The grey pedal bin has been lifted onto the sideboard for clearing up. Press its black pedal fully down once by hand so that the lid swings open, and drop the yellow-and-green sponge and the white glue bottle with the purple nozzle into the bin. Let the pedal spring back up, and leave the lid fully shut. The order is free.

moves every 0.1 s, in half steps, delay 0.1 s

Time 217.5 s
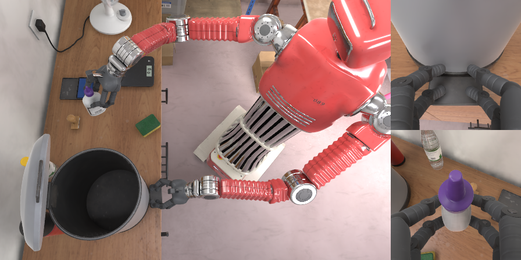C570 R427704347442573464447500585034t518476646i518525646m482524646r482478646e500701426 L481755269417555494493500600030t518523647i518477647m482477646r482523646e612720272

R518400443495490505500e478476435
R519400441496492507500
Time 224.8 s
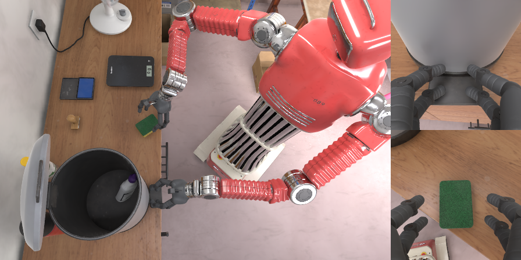C570 R473751346459586470440500580087t518449647i518552647m482552647r482448646e510707445 L481755269417555494493500600030t518523647i518477647m482477647r482523647e612720272

R495542495t500502500i500495500m500495500r500505500
R497534495
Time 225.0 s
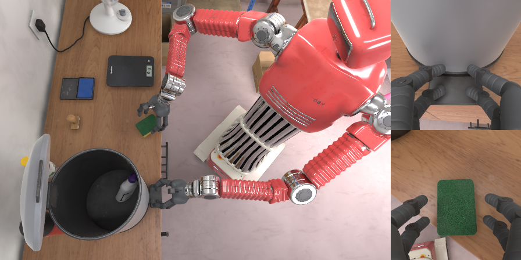C570 R472756346459586470440500580079t518453647i518549647m482549647r482452646e511709444 L481755269417555494493500600030t518523647i518477647m482477647r482523647e612720272

R497518497t500501500m500498500 Lm500497500
R500506500t500501500i500494500m500494500r500506500
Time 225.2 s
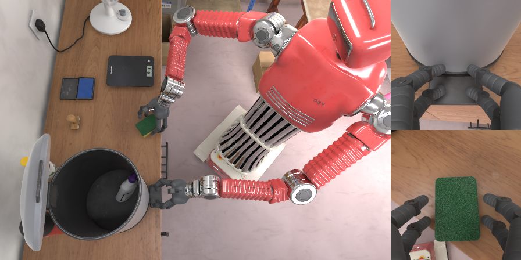C570 R472759345459586470440500580078t518453647i518547647m482547647r482453646e511710444 L481755269417555494493500600030t518523647i518477647m482477647r482523647e612720272

Rt500498500i500499500m500499500r500501500
R500498500t500501500i500499500m500499500r500501500
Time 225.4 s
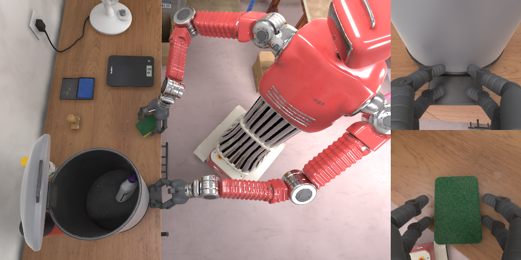C570 R472759345459586470440500580074t518454647i518544647m482544647r482456646e511710444 L481755269417555494493500600030t518523647i518477647m482476646r482523646e612720272

Rt500505500i500497500m500497500r500503500 Lm500498501
Rt500509500i500493500m500493500r500507500
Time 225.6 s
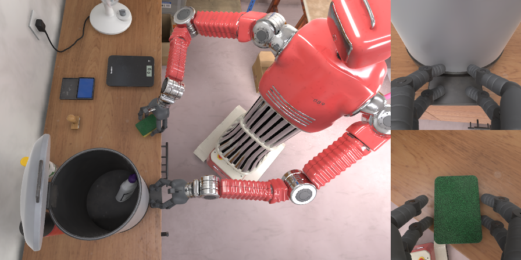C570 R472759345459586470440500580073t518455647i518544647m482544647r482456646e511710444 L481755269417555494493500600030t518523647i518477647m482476646r482523646e612720272

Rt500510500i500490500m500490500r500510500
Rt500511500i500489500m500489500r500511500
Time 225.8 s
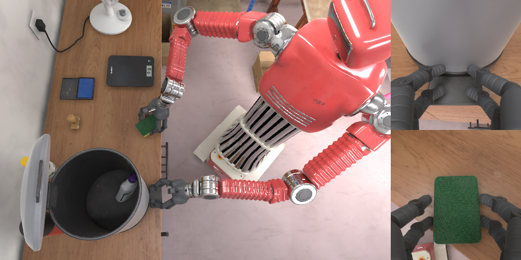C570 R472759345459586470440500580061t518461647i518538647m482539647r482461647e511710444 L481755269417555494493500600030t518523647i518477647m482476646r482523646e612720272

Rt500503500i500495500m500495500r500505500
Rt500508499i500488498m500488498r500513498
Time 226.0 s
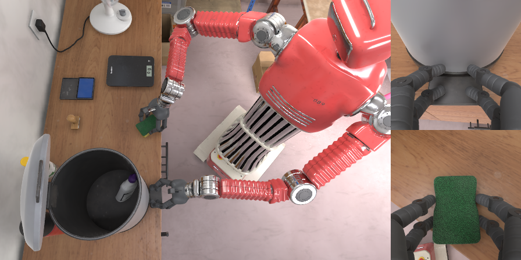C570 R472759345459586470440500580054t518465647i518535647m482536647r482464647e511710444 L481755269417555494493500600030t518523647i518477647m482476646r482523646e612720272

Rt500512497i500482496m500481496r500519496
R500496500t500513497i500482496m500480496r500520496 Lm500499502
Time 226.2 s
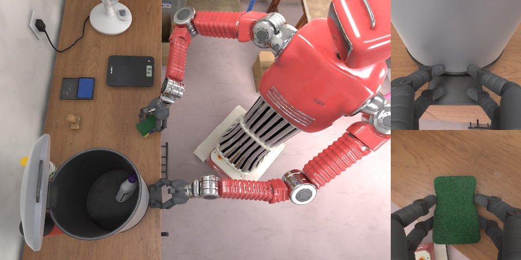C570 R472759345459586470440500580044t518469646i518529646m482531646r482469646e511710444 L481755269417555494493500600030t518523647i518477647m482476646r482523646e612720272

R501480502t500512497i500484496m500482496r500518496
R501462502t500508499i500489498m500487497r500513497
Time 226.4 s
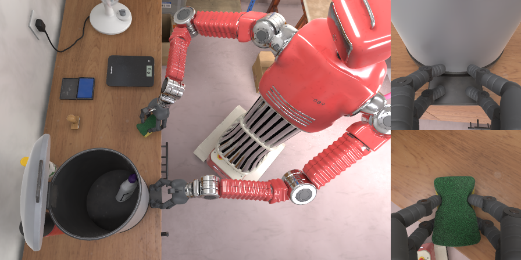C570 R472758345459586470440500580034t518474645i518523645m482526645r482474645e511710444 L481755269417555494493500600030t518523647i518477647m482477647r482523647e612720272

R499448502t500505500i500494500m500492499r500509499 Lr500504502
R499446504t500503500i500497500m500495499r500506499
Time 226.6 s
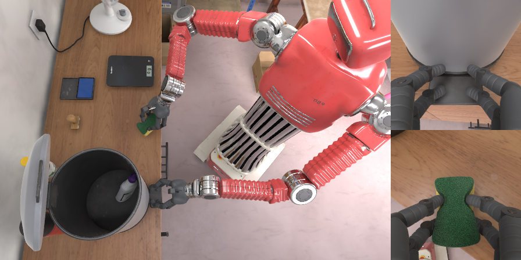C570 R472754346459586469440500580031t518475645i518522645m482525645r482475645e510709444 L482755269417555494493500600030t518523647i518477647m482477647r482524647e612720272

R501456504t500502500i500498500m500496500r500505500
R501468502t500501501i500498500m500496500r500505500
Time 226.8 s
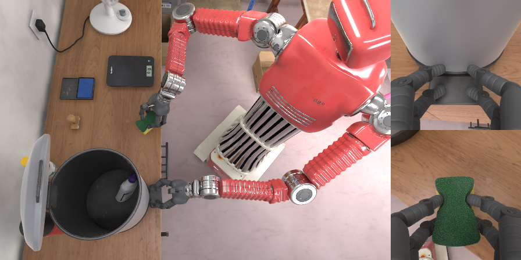C570 R472748346459586470440500580034t518474646i518524646m482527646r482473646e509705445 L482755269417555494493500600030t518523647i518477647m482477647r482523647e612720272

R498482501i500498500m500496500r500504500 Lr500504501
Rt500502500i500498500m500496499
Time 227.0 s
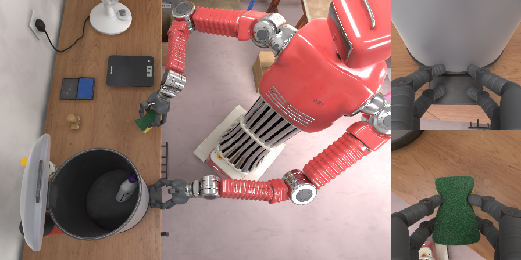C570 R472746346459586470440500580037t518473647i518526647m482528647r482472647e509704445 L482755269417555494493500600030t518523647i518477647m482477647r482523647e612720272

Rr500505499 Lm500498501
Ri500497499 Lm500498500
R499494498t500502499i500497499m500495499r500505499
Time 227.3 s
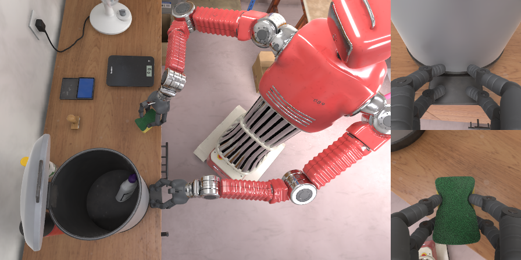C570 R472746346459586470440500580039t518473647i518527647m482530647r482471647e508704445 L482755269417555494493500600030t518523647i518477647m482477647r482523647e612720272

R497468488496498501500r500505499
R492438479494494502500e492498486
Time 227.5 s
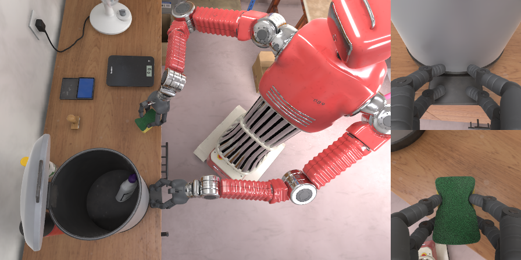C570 R472745346459586469440500580040t518472647i518528647m482530647r482471647e508704444 L481755269417555494493500600030t518523647i518477647m482477647r482523647e612720272

R490416472492492502500i500497499 Lr500504501
R489402466490492503500m500495499r500505499
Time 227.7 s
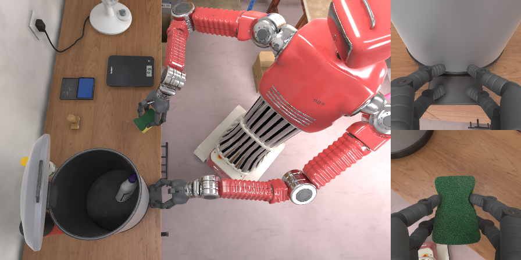C570 R471737343459585466438501579040t518472647i518528647m482530647r482470647e507704442 L481755269417555494493500600030t518523647i518477647m482477647r482523647e612720272

R490396463490492503500
R490394463490492503500
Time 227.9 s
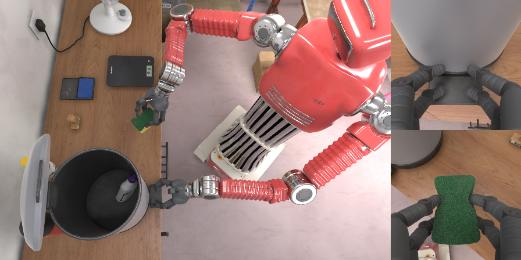C570 R470729340459583463436503577041t518472647i518529647m482530647r482470647e506703440 L481755269417555494493500600030t518523647i518477647m482477647r482523647e612720272

R488394464490492503500
R488400462490492503500
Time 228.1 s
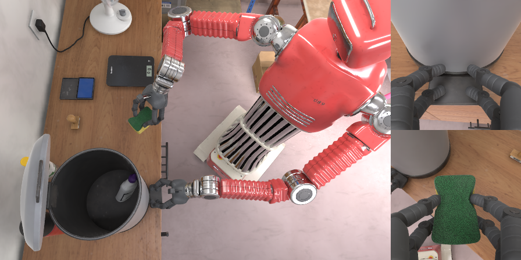C570 R469715335459581458434505575041t518472647i518529647m482530647r482470647e502701433 L481755269417555494493500600030t518523647i518477647m482477647r482523647e612720272

R489400459490492503500
R489398458490490503500
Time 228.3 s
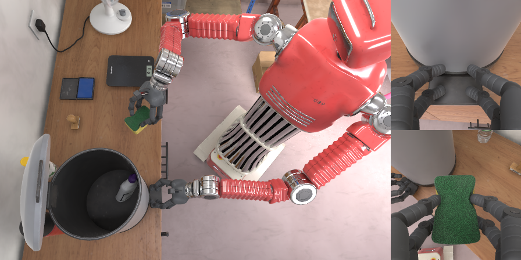C570 R468705331460579454431507572041t518472647i518529647m482530647r482470647e499699427 L481755269417555494493500600030t518523647i518477647m482477647r482523647e612720272

R488402456492492502500
R487400452492492502500
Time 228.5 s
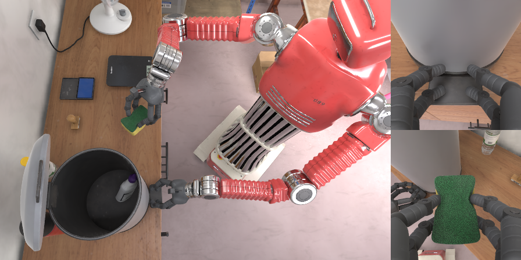C570 R466694327461577450429509570041t518472647i518529647m482530647r482470647e496696420 L481755269417555494493500600030t518523647i518477647m482477647r482523647e612720272

R485404446495492503500e481468416
R484410440495492503500
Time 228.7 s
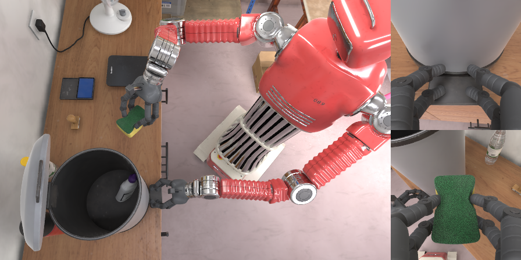C570 R466686323462576448427510568041t518472647i518529647m482530647r482470647e495694415 L481755269417555494493500600030t518523647i518477647m482477646r482523647e612720272

R481420429497494503500
R478426419501494502500
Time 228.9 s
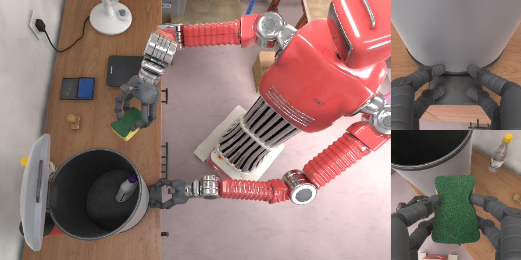C570 R463674315463575445425510565041t518472647i518529647m482530647r482470647e493687401 L481755269417555494493500600030t518523647i518477647m482477646r482523646e612720272

R477444409504494501500
R475458401506496500500
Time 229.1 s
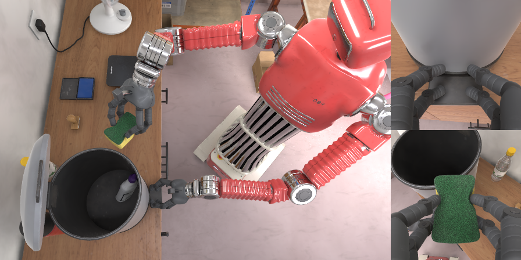C570 R461667306464575445423510563041t518472647i518529647m482530647r482470647e493681390 L481755269417555494493500600030t518523647i518477647m482477646r482523646e612720272

R472476398510498499500 Lr500503501
R472486398513498501500
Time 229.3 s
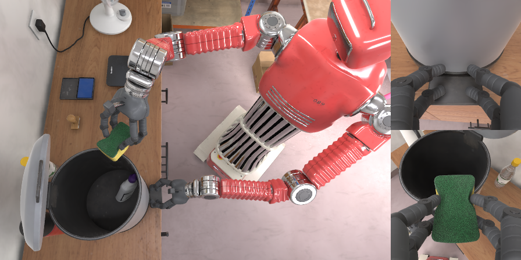C570 R458663295465577447422508562041t518472647i518529647m482530647r482470647e495674380 L481755269417555494493500600030t518523647i518477647m482477646r482523646e612720272

R475496407515498500500
R480504427514500498500
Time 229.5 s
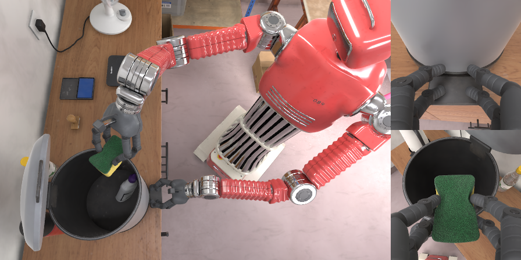C570 R455662284466580451422505562041t518472647i518529647m482530647r482470647e498667369 L481755269417555494493500600030t518523647i518477647m482477646r482523646e612720272

R480508433512500497500
R480528441512500499500
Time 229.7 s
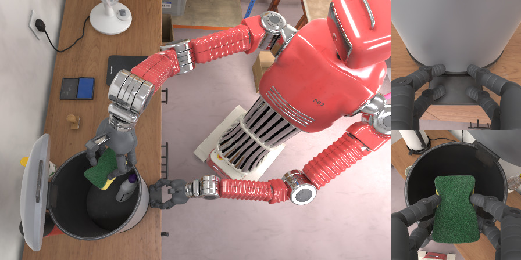C570 R453663277467583455422503562041t518472647i518529647m482530647r482470647e503660361 L481755269417555494493500600030t518523647i518477647m482477646r482523646e612720272

R481554453510500499500 Lm500499501
R481566470t500499500i500499500m500498500r500503500
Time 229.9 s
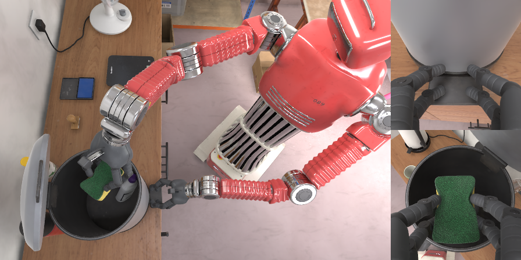C570 R452667271468585459421500562041t518472647i518529647m482530647r482470647e507657355 L481755269417555494493500600030t518523647i518477647m482477646r482523646e612720272

R485558483t500492500i500507500m500505500r500494500
R492536492t500486500i500514500m500512499r500487499
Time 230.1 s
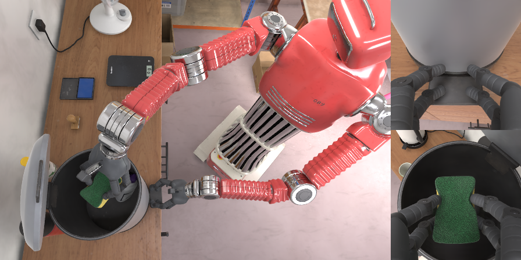C570 R450674268469586460421500562044t518470647i518530647m482532647r482469648e507660354 L481755269417555494493500600030t518523647i518477647m482477646r482523646e612720272

Rt500487500i500514500m500512499r500488499
Rt500491499i500511499m500510499r500490498
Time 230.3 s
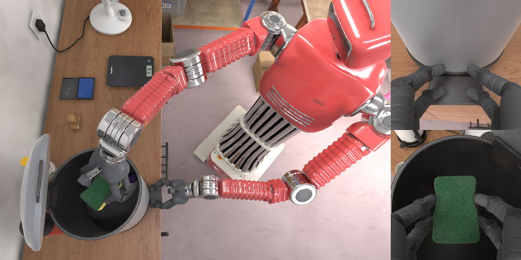C570 R449677268468586460421500562062t518460647i518539647m482539647r482461647e507661354 L481755269417555494493500600030t518523647i518477647m482477647r482523646e612720272

R499498502t500496500i500505500m500505500r500496500
Rt500499500i500501500m500501500r500499500
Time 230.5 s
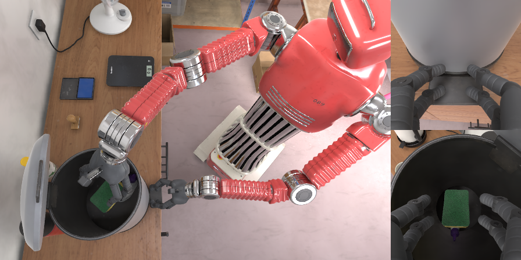C570 R449677268468586460421500562074t518455647i518545647m482545646r482455646e507661354 L481755269417555494493500600030t518523647i518477647m482477647r482523646e612720272

hold
Rt500501500
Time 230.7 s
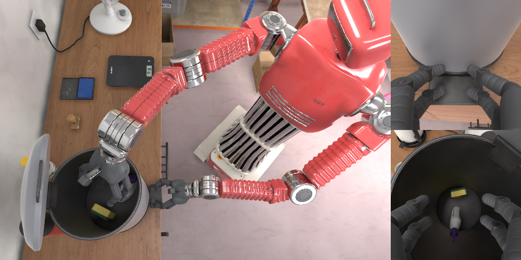C570 R449677268468586460422500562075t518454647i518546647m482546647r482455647e507662355 L481755269417555494493500600030t518523647i518477647m482477647r482523646e612720272

hold
Lr500502502
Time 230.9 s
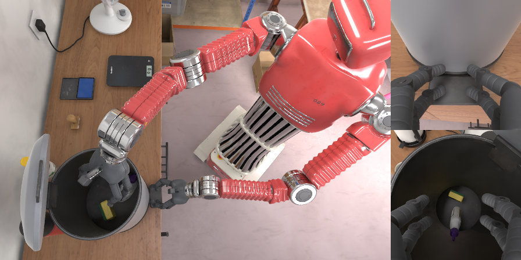C570 R449677268468586460422500562075t518455647i518545647m482545647r482455647e507662355 L481755269417555494493500600030t518523647i518477647m482477647r482523646e612720272

hold
hold
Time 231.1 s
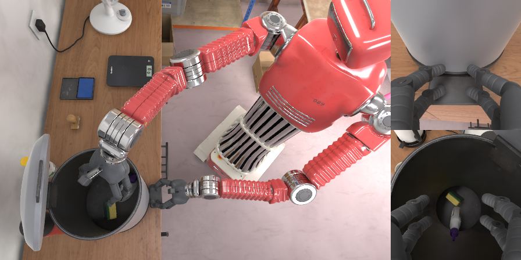C570 R449677268468586460422500562075t518455647i518545647m482545647r482455647e507662355 L481755269417555494493500600030t518523647i518477647m482477647r482523647e612720272

hold
Lr500503501
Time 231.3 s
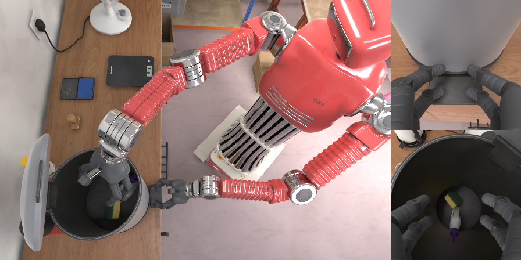C570 R449677268468586460422500562075t518455647i518545647m482545647r482455647e507662355 L482755269417555494493500600030t518523647i518477647m482477647r482523647e612720272

hold
hold
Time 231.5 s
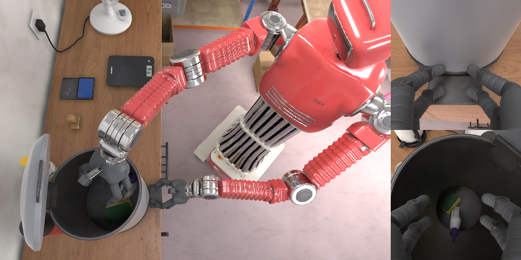C570 R449677268468586460422500562075t518455647i518545647m482545647r482455647e507662355 L482755269417555494493500600030t518523647i518477647m482477647r482523647e612720272

hold
hold
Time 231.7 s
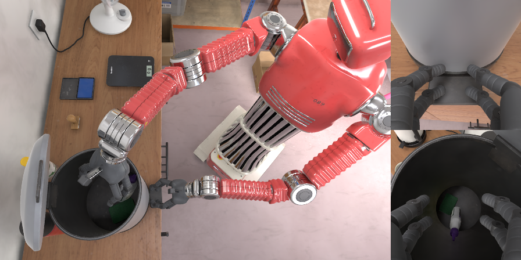C570 R449677268468586460422500562075t518455647i518545647m482545647r482455647e507662355 L482755269417555494493500600030t518523647i518477647m482477647r482523647e612720272

hold
R504472507
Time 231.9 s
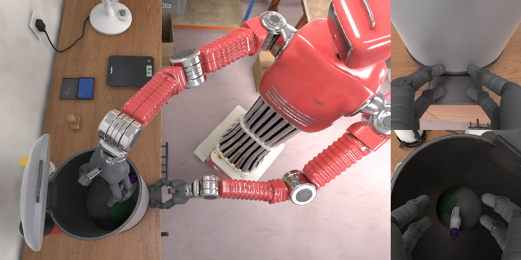C570 R449677268468586460422500562075t518455647i518545647m482545647r482455647e507662355 L482755269417555494493500600030t518523647i518477647m482477647r482523647e612720272

R512448515e501482502 L502512499r500503500
R524450529499500502500 L502500499
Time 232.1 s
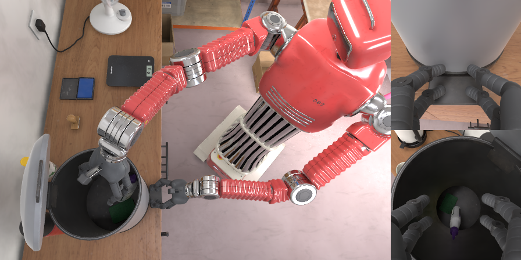C570 R450671269468586460422500562075t518455647i518545647m482545647r482455647e507659355 L482755269417555494493500600030t518523647i518477647m482477647r482523647e612720272

R533472539495500503500 L502484499
R538484548493500504500t500498500i500502500m500502500r500498500 L502470499m500499500
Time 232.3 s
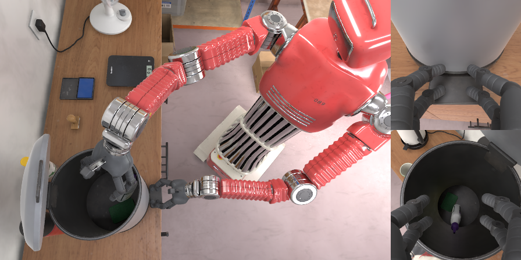C570 R454669273467585458422500562075t518455647i518545647m482545647r482455647e504663359 L482755269417556494493500600030t518523647i518477647m482477647r482525647e612719272

R548486555493500504500t500494500i500505500m500505500r500495500 L504452501r500499500
R556492562493500506500t500491500i500509500m500509500r500491500 L511448503r500498500e507498486
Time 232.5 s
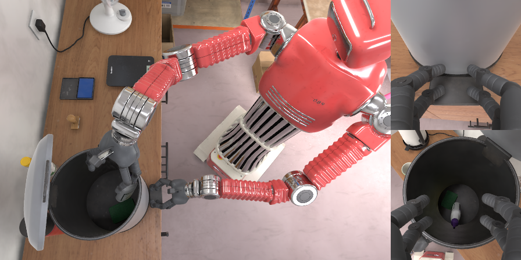C570 R458667278465583456422500562079t518453647i518547647m482547647r482453647e500668366 L482751269417556494493500600030t518523647i518477647m482476647r482525647e613718270

R560498569491500506500t500490500i500511500m500511500r500489500 L530444504
R563502572489500507500t500489500i500511500m500511500r500489500e470542587 L558444507m500501500
